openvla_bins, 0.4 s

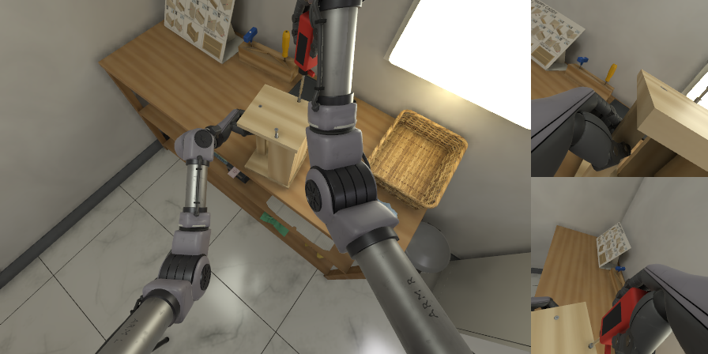R 81 -280 488, -10 43 90, -29 -87 39, 34, tips 3 21 122, 22 67 125, 5 73 125, -13 77 122, -35 82 110. L -19 -157 726, 91 14 38, 3 92 -40, 11, tips 14 -34 124, 21 -58 125, 5 -61 126, -12 -64 122, -30 -55 110. Base. Head 0 66. Camera 1553, 0 -41 -91

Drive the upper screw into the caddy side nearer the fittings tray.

128 128 128 129 128 128 52 129 129 127 128 128 128 128 128 128 128 128 128 128 128 128 128 128 128 128 128 128 0 128 128 128 128 128 128 128 128 128 128 128 128 128 128 128 128 128 128 128 128
